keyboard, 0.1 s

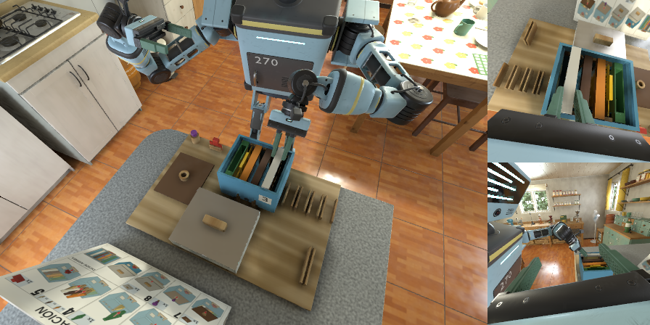R -194 364 641, 92 7 -39, -38 -16 -91, 110. L 95 585 410, -26 77 -58, -91 0 40, 21. Base. Camera 743, -2 84 55, 100 2 0

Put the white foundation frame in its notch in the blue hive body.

L> f3 x21
